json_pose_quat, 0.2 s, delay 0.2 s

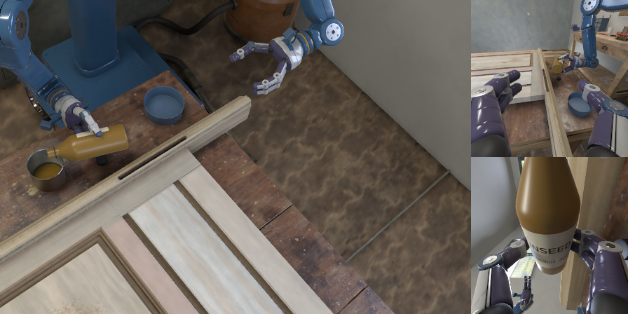R 505 -369 117, 100 3 6, 6 -2 -100, 55, tips 0 -35 145, 12 36 146, -12 37 146. L 624 -13 259, -16 -97 -18, -98 17 -6, 90, tips 0 54 145, 12 -53 147, -12 -53 147. Camera 1160 -731 1315, -30 43 -85, 65 75 15
{"right": {"position": [0.505, -0.369, 0.117], "rotation": [0.519, -0.498, 0.471, -0.511], "gripper": 0.055, "thumb": [0.000, -0.035, 0.145], "index": [0.012, 0.036, 0.146], "middle": [-0.012, 0.037, 0.146]}, "left": {"position": [0.624, -0.013, 0.259], "rotation": [0.476, 0.479, -0.600, 0.429], "gripper": 0.090, "thumb": [0.000, 0.054, 0.145], "index": [0.012, -0.053, 0.147], "middle": [-0.012, -0.053, 0.147]}}

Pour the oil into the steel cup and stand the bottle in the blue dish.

{"right": {"position": [0.505, -0.371, 0.124], "rotation": [0.547, -0.464, 0.503, -0.482], "gripper": 0.040, "thumb": [0.000, 0.002, 0.130], "index": [0.012, 0.004, 0.137], "middle": [-0.012, 0.005, 0.138]}, "left": {"rotation": [0.475, 0.480, -0.600, 0.428]}}
